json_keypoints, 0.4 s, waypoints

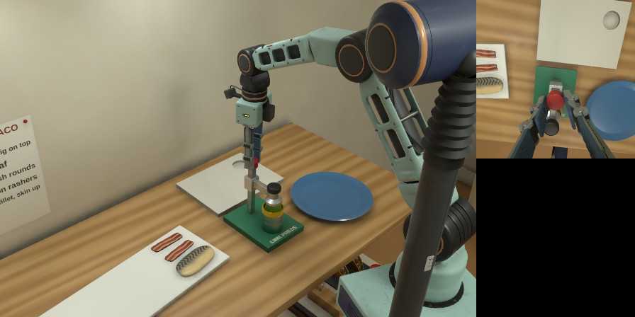R 543 192 202, 0 0 -100, 71 -71 0, 30. Base. Camera -643 655 1025, 79 -28 -54, -33 -94 1
{"arm": {"points": [543.3, 192.6, 322.5, 525.1, 210.3, 202.5, 560.7, 174.7, 202.5]}, "base": [0.0, 0.0, 0.000]}

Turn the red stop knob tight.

{"arm": {"points": [543.6, 193.2, 323.5, 545.4, 214.5, 203.5, 541.1, 172.3, 203.5]}}
